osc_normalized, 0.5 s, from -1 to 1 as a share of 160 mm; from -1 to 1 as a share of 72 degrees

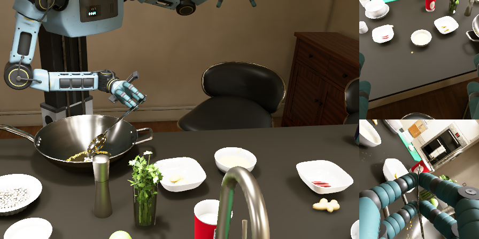R 411 -130 165, 95 -30 -2, -16 -57 80, 0, tips 19 -7 130, 19 5 130, -19 6 131, -19 -6 130. L 523 307 469, 45 -70 -55, -87 -49 -8, 112, tips 19 66 131, 19 -66 131, -19 -66 131, -19 66 131. Camera 1180 -1054 671, -49 76 -43, 83 56 5

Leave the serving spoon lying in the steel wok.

[0.000, 0.055, -0.212, -0.058, 0.026, 0.013, 1.00, 0.000, 0.000, 0.000, 0.000, 0.000, 0.000, 0.000, 0.000, 0.000, 0.000, 0.000, 0.000, 0.000, 0.000, 0.000, 0.000, 0.000, 0.000, -1.00, 0.000, 0.000, 0.000, 0.000, 0.000, 0.000, 0.000, 0.000, 0.000, 0.000, 0.000, 0.000]
